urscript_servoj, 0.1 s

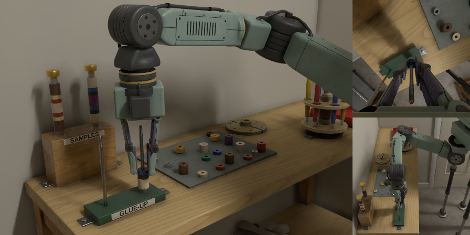R joints 38 107 -79 104 109 -96 -57, 681 135 75, 0 0 -100, -82 -57 0, 18. Torso joints 601. Camera 314 702 374, 44 -85 -30, -89 -45 -2
servoj([0.6659, 1.8712, -1.3863, 1.8097, 1.9067, -1.6706, -0.9929])
rq_move(217)
set_torso([0.601])

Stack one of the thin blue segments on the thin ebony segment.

rq_move(195)
